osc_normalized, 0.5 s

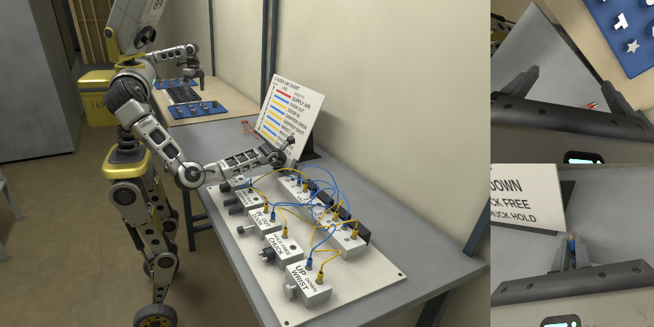R 629 -135 896, 65 48 -59, 59 -81 0, 12. L 260 440 1066, 0 0 -100, 64 77 0, 110. Base. Camera 261 -1129 1491, 15 86 -49, 99 -17 0

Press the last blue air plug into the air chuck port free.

[-0.010, -0.029, 0.316, 0.000, 0.000, 0.000, 1.00, 0.000, 0.000, 0.000, 0.000, 0.000, 0.000, -1.00, 0.000, 0.000, 0.000]
